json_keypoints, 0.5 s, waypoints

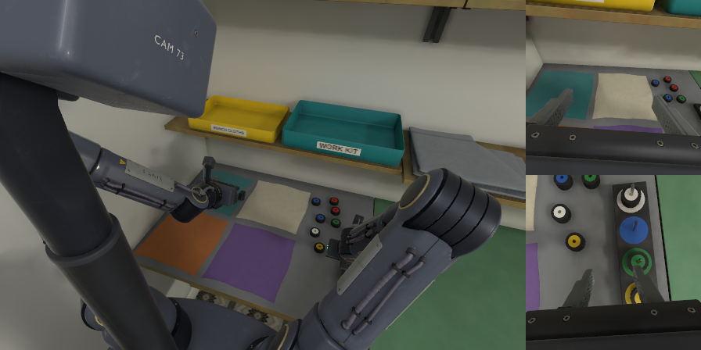R 446 -263 89, 47 0 -88, -1 -100 -1, 54. L 453 104 282, 90 -6 -44, -7 -100 0, 110. Base. Camera -117 -180 819, 74 24 -62, 32 -95 1
{"right": {"points": [389.9, -263.0, 194.7, 446.6, -225.8, 89.1, 446.2, -299.7, 88.7]}, "left": {"points": [345.2, 111.8, 335.2, 448.3, 39.6, 282.5, 457.1, 169.3, 282.3]}, "base": [0.0, 0.0, 0.000]}

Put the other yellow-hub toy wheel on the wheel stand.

{"right": {"points": [456.4, -195.0, 177.8, 512.9, -158.7, 71.7, 512.5, -232.7, 71.9]}, "left": {"points": [345.1, 112.0, 335.0, 448.3, 39.5, 282.6, 457.2, 169.2, 282.3]}}
